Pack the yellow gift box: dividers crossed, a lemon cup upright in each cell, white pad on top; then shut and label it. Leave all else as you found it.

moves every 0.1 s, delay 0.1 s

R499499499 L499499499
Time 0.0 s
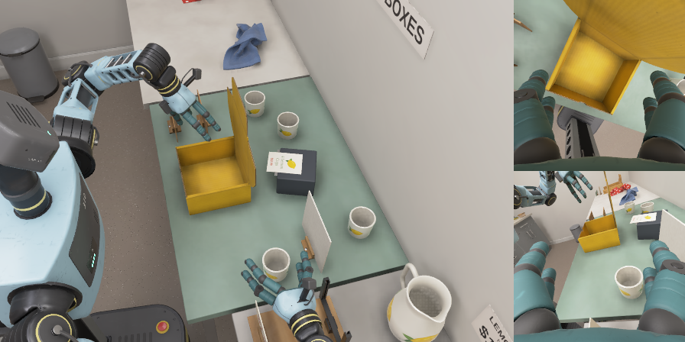C550 R509722371466516593591530528112t519434631i519566631m481566631r481434631e457730296 L461716474538592499564473428112t519566631i519434631m481434631r481566631e382705505

R499498499 L499498499
R499493499e501494501 L499493499e500493500
R499487499e500487501 L499487499e500486500
R499479500e500479501 L499479499e500479500
R498473499e501474500 L498473499e501474500
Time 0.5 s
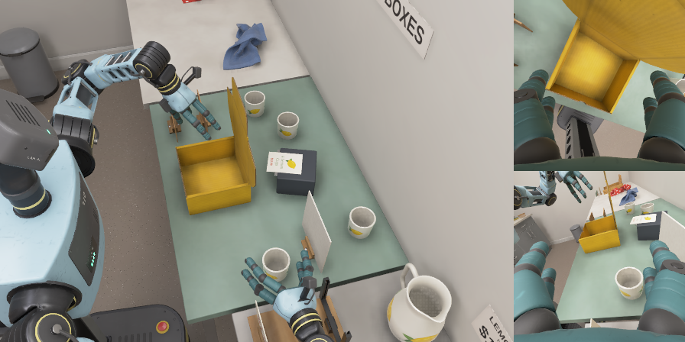C550 R509718371466516593591530528112t519434631i519566631m481566631r481434631e457726296 L461712474538592499564473428112t519566631i519434631m481434631r481566631e382701505

R499468499e502472500 L499467499e502469501
R499469499e502473500 L499469499e502470501
R499473499e501475501 L499473500e501473501
R499475500e500476501 L499476500e500475500
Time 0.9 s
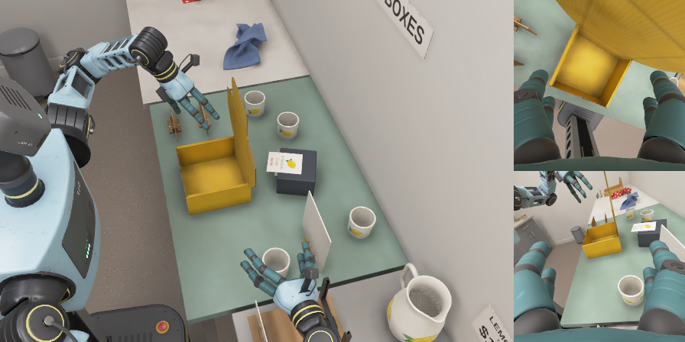C550 R509708371467516593591530528112t519434631i519566631m481566631r481434631e457717295 L461702474538592499564473428112t519566631i519434631m481434631r481566631e382691505

R499475500e500475501 L499475500e500475500
R499474499e501474501 L499474499e501474500
R499474499e501474501 L499473499e501473500
R499474499e501474501 L499474499e500473500
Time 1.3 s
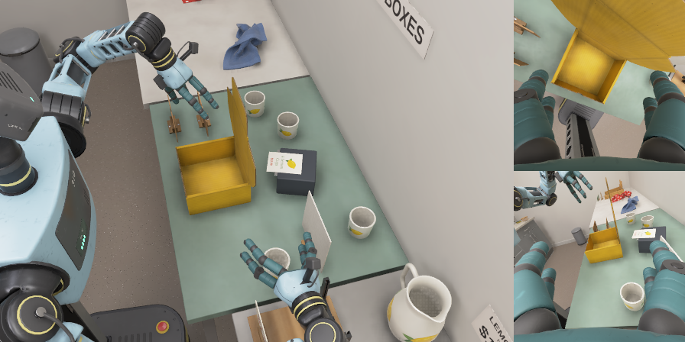C550 R509699371466516593591530528112t519434631i519566631m481566631r481434631e457708295 L461693474538592499564473428112t519566631i519434631m481434631r481566631e382682505

R499474499e500474501 L499474499e500473500
R499473499e500473501 L499474499e500473500
R499474499e500473501 L499473499e500473500
R499473499e501473500 L499472499e500472500
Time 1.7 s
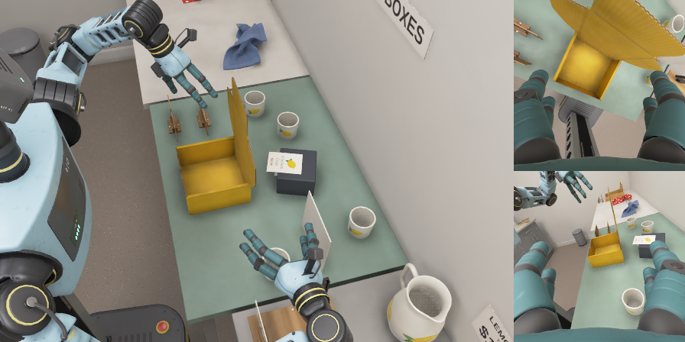C550 R509690371467516593591530528112t519434631i519566631m481566631r481434631e457699296 L461684474538592499564473428112t519566631i519434631m481434631r481566631e382673505

R498474499e501474500 L499474499e500474500
R499475499e500475501 L499476499e500475500
R499480499e499476501 L499480499e498478499
R499486499e499482501 L499486499e498483499
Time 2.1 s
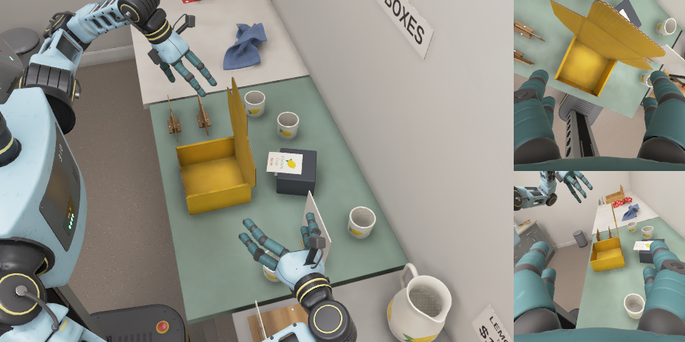C550 R509682371467516593591530528112t519434631i519566631m481566631r481434631e457690296 L461676474538592499564473428112t519566631i519434631m481434631r481566631e382664505

hold
hold
hold
R493507506498500498500t500502500i500498500m500498500r500502500
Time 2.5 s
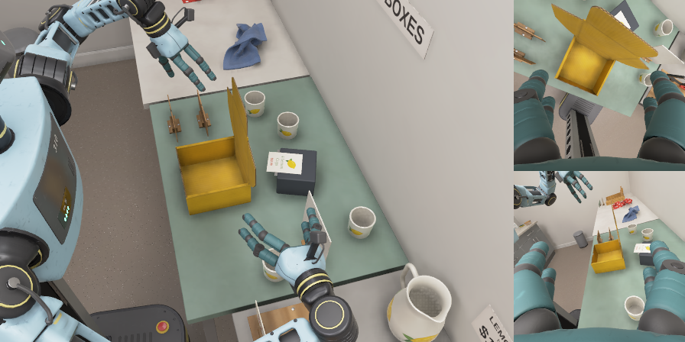C550 R509680371467516593591530528112t519434631i519566631m481566631r481434631e457687296 L461674474538592499564473428112t519566631i519434631m481434631r481566631e382662505

R486515514496501496500t500512500i500488500m500488500r500512500
R476527523492502494500
R470535530490502492500t500511500i500489500m500489500r500511500
R465543535488503491500t500511499i500490499m500490499r500510499
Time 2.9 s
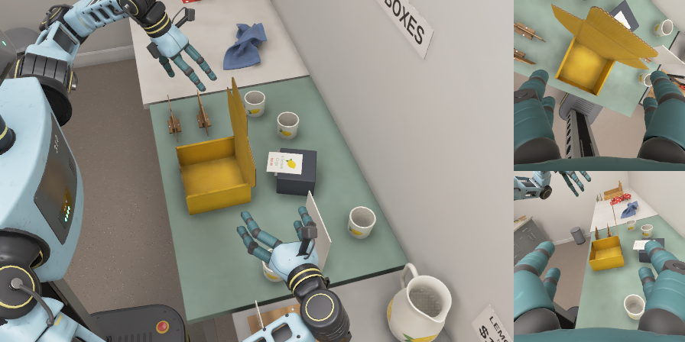C550 R503688378469525592593526524092t519446631i519555632m481555632r481445632e453691294 L461674474538592499564473428112t519566631i519434631m481434631r481566631e382662505

R463546537487503490500t500511500i500489500m500489500r500511500
R462548538486503490500t500511500i500489500m500489500r500511500
R461548538486503489500t500512500i500488500m500488500r500512500
R461549538486503489500t500512500i500489500m500489500r500511500
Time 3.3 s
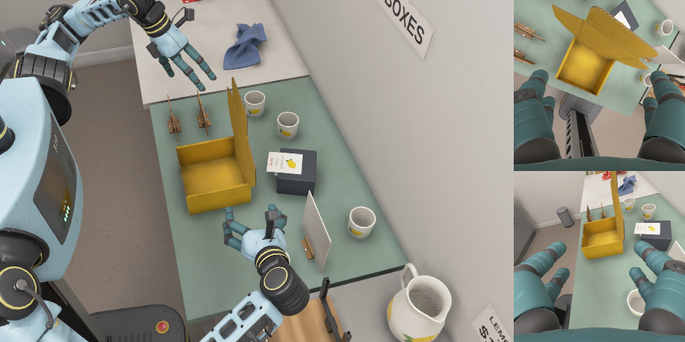C550 R492703390475541588596520518070t519458631i519544631m481544631r481456631e447696294 L461674474538592499564473428112t519566631i519434631m481434631r481566631e382662505

R461549538486503489500t500512500i500489500m500489500r500511500
R461549539486503489500t500512500i500488500m500488500r500512500
R462547538486503489500t500512500i500488500m500488500r500512500
R465543535487503490500t500505500i500488500m500488500r500512500
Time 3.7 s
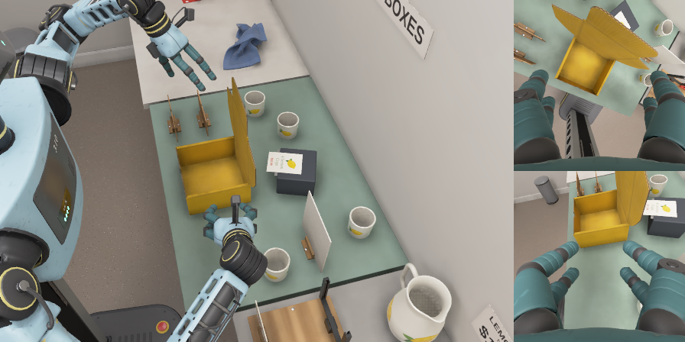C550 R478723406486560579599508511039t519474631i519530632m481530632r481470632e444701299 L461674474538592499564473428112t519566631i519434631m481434631r481566631e382662505

R469538529488503491500t500505500i500494500m500494500r500506500
R477528521491502493500t500501499i500498499m500498499r500502499
R484518514494501495500t500507499i500493498m500493498r500507498
Rt500501500i500499500m500499500r500501500
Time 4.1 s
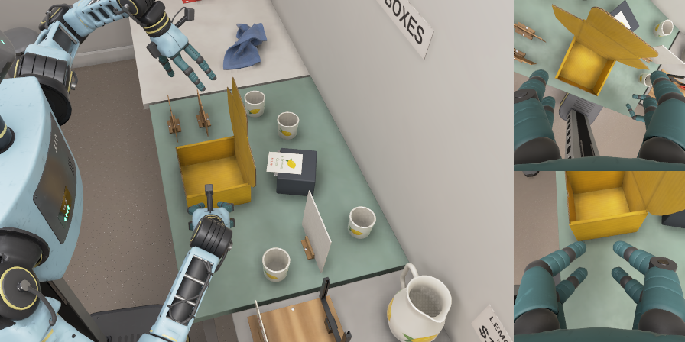C550 R470735415494570571600501508028t519479631i519523631m481523631r481477631e443704306 L461674474538592499564473428112t519566631i519434631m481434631r481566631e382662505

R496503502t500504499i500493498m500493498r500507498
Rt500498501i500501501m500501501r500499501
hold
Ri500502501m500502501r500498501 L498499499
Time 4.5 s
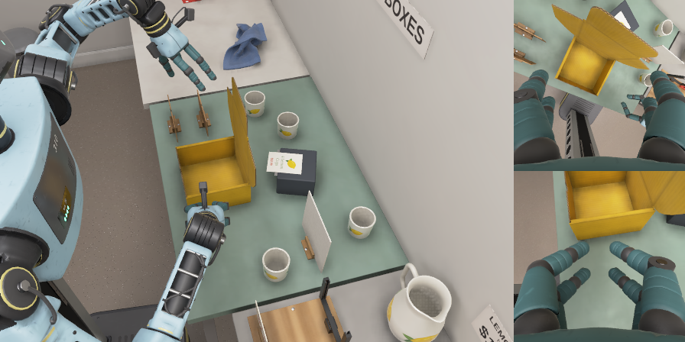C550 R469736416494571570600500508025t519480631i519521631m481521631r481480631e443704306 L461674474538592499564473428112t519566631i519434631m481434631r481566631e382662505

Rt500499500
hold
R499499498
hold
R499500497
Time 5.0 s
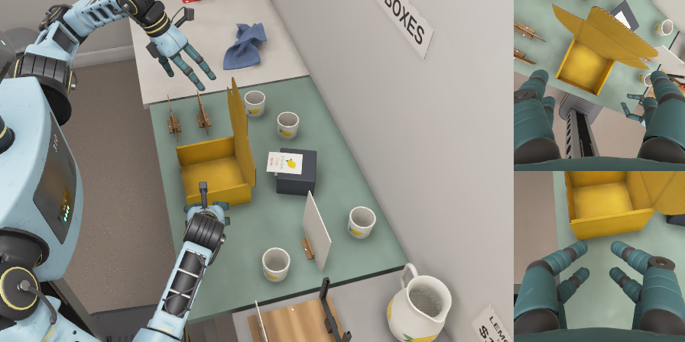C550 R469736416494571570600500508025t519479631i519521631m481521631r481479631e443704306 L461674474538592499564473428112t519566631i519434631m481434631r481566631e382662505

R499500498
hold
R499499499
hold
B500502500
B499507501
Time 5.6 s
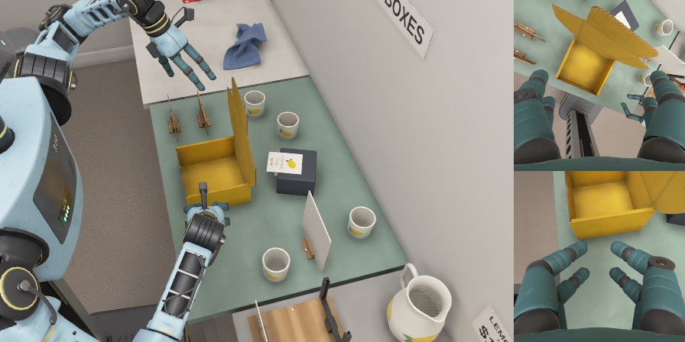C550 R469736416494571571600500508025t519479631i519521631m481521631r481479631e443704306 L461673474538592499564473428112t519566631i519434631m481434631r481566631e382662505

B498516503
B497525504
B496533505
B494539506
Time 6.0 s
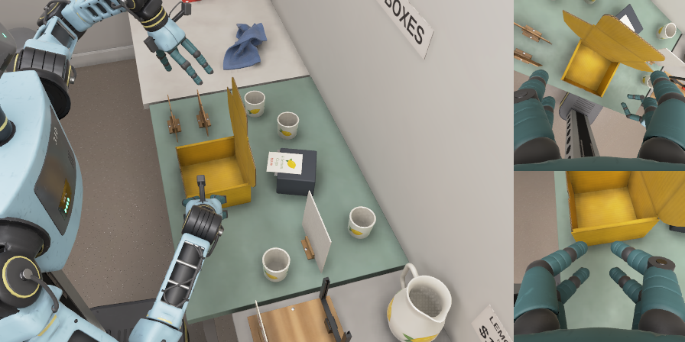C550 R466736425493570571600500509025t519479631i519521631m481521631r481479631e441704316 L457673483538592500564473428112t519566631i519434631m481434631r481566631e378662514

B493546508
B493551508
B493555509
B492558509
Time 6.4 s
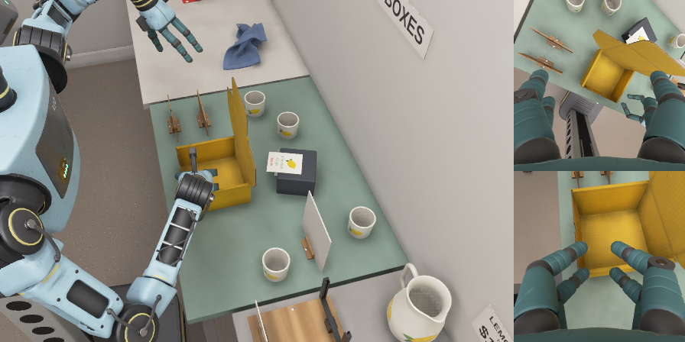C550 R459736448492571570599500512025t519479631i519521631m481521631r481479631e437704338 L449673506538592501566473430112t519566631i519434631m481434631r481566631e369662534

B491561510
B491562510
B491562510
B492560510
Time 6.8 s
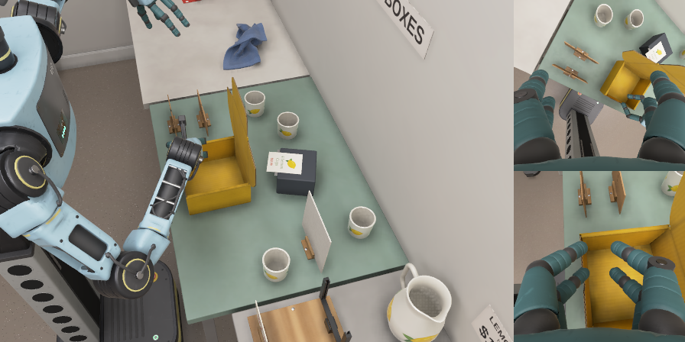C550 R449736480489571570599500515025t519479631i519521631m481521631r481479631e431704365 L436674537538592502568473432112t519566631i519434631m481434631r481566631e357662559

B492557509
B493553508
B494548508
B495542507
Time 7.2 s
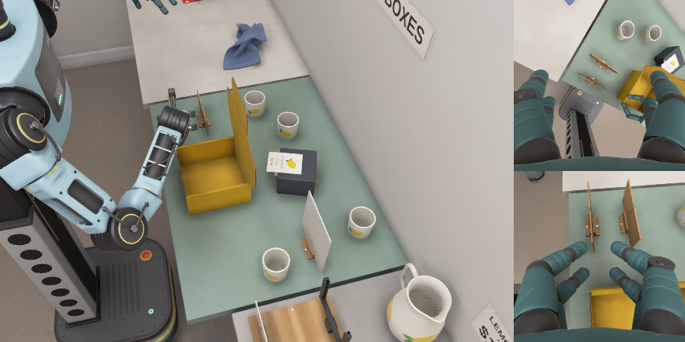C550 R441736500488571570599500517025t519479631i519521631m481521631r481479631e425704388 L428674558538592503570473434112t519566631i519434631m481434631r481566631e347662581

B495535506
B496528504
B497520503
B498512502
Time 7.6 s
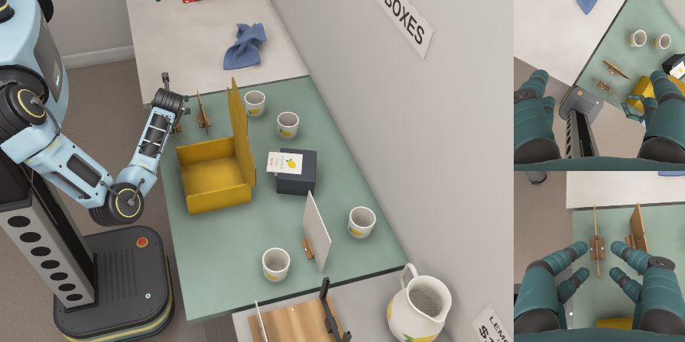C550 R436736513487571569598500518025t519479631i519521631m481521631r481479631e422704401 L422674571538592503571473435112t519566631i519434631m481434631r481566631e341662593

hold
hold
hold
hold
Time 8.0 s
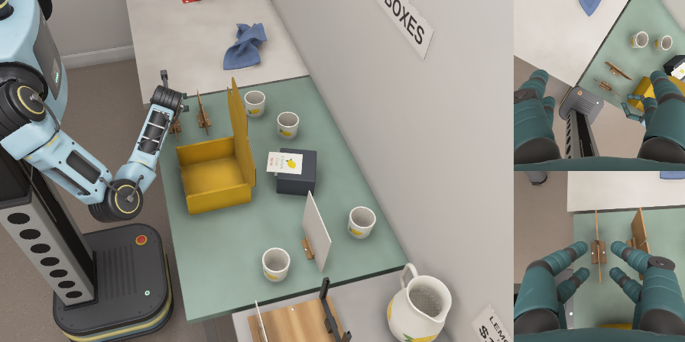C550 R436736513487571570598500518025t519479631i519521631m481521631r481479631e421704402 L422673571538592503571473435112t519566631i519434631m481434631r481566631e340662594

hold
hold
L500500498500501500500
L503501493499503499500
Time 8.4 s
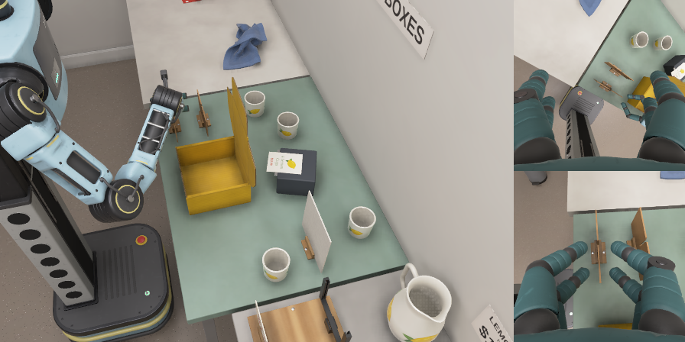C550 R436736514487571569598500518025t519479631i519521631m481521631r481479631e421704403 L422674571538592503570473434112t519566631i519434631m481434631r481566631e340662594

L507503487497507497500
L512506481494511494500
L517507474491515491500
L521508467489519488500
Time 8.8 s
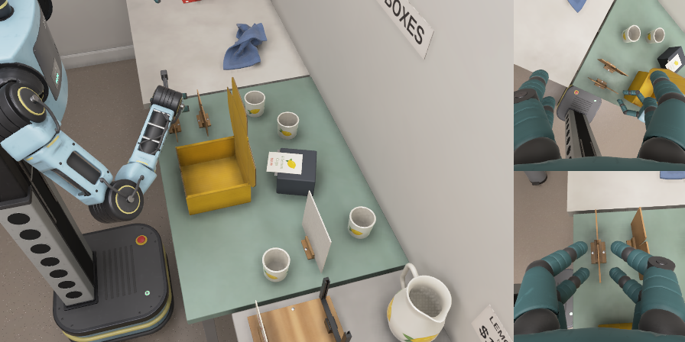C550 R436736514487571569598500518025t519479631i519521631m481521631r481479631e421704403 L426676566543590493561465429112t519566631i519434631m481434631r481566631e340663593

L525507460486522485500
L528505453484524481500
L530500448481524476500
L530493445480522471500
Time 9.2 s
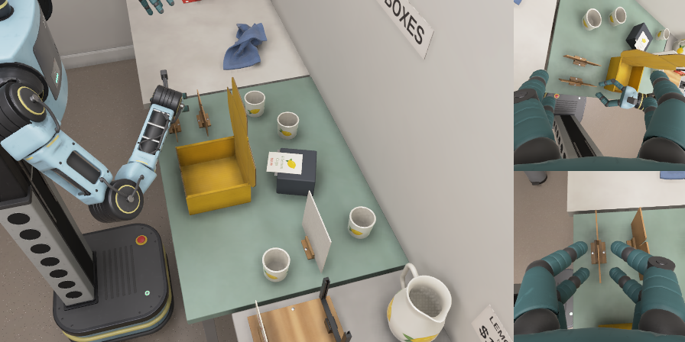C550 R436736514487571569598500518025t519479631i519521631m481521631r481479631e421704403 L435678550554576464531442425112t519566631i519434631m481434631r481566631e340667592

L530486446477519467500e498521492
L529478450475514463500e498522491
L529470459472507462500e498522491
L529462472466497463500e500526488
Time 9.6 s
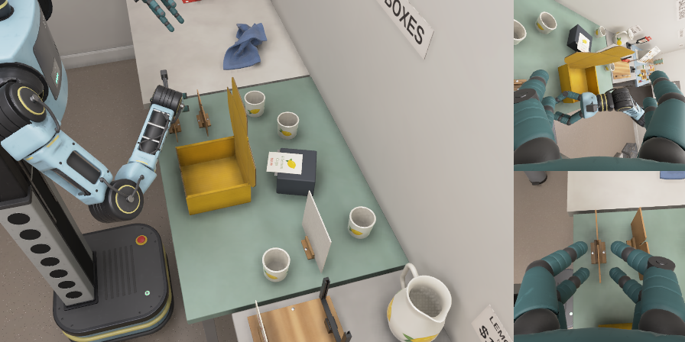C550 R436736514487571569598500518025t519479631i519521631m481521631r481479631e421704403 L446670531567536436490418443112t519566631i519434631m481434631r481566631e340674590

L531457491457486469500e503528487
L535461516446477481500e506531485
L539475539437472497500e511530486
L542499553432472512500e515527487
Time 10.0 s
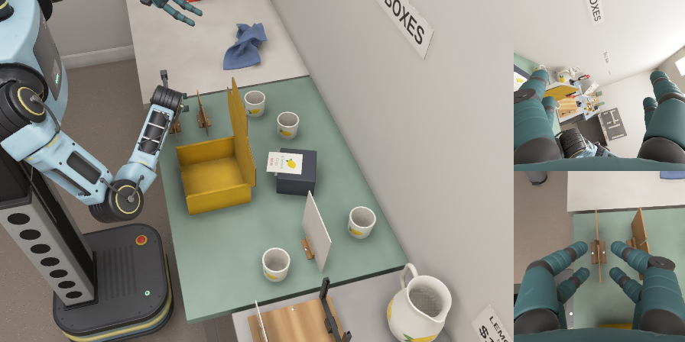C550 R436736514487571569598500518025t519479631i519521631m481521631r481479631e421704403 L461655536586478454476403502112t519566631i519434631m481434631r481566631e342683586

L541524554431476523500e517524488
L539550546434480532500e519520490
L534571531439483538500e522517491
L527584512447487543500e525513493
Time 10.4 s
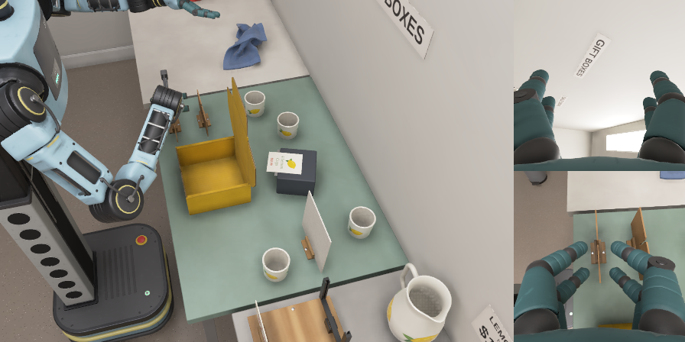C550 R436736514487571569598500518025t519479631i519521631m481521631r481479631e421704403 L473669552598488488498422563112t519566631i519434631m481434631r481566631e348690582

L518590494457492547500e528508496
L509588479470498549500e531502501
L499579472484506549500e535494506
L490565473498514547500e537486511
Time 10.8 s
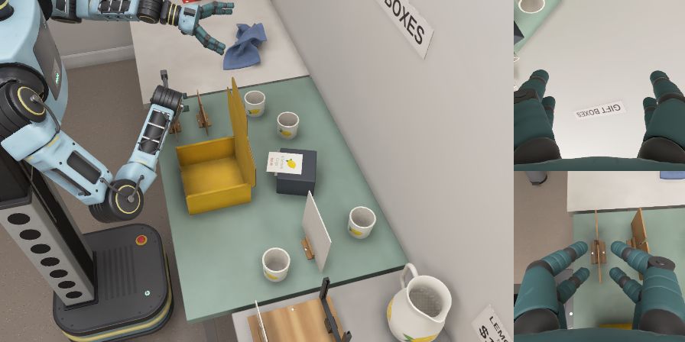C550 R436736514487571569598500518025t519479631i519521631m481521631r481479631e421704403 L478704546588546487532464588112t519566631i519434631m481434631r481566631e358692581

L482549480507521543500
L476533488512527539500
L472519496513530534500e531471514
L469508501511531529500e526470513
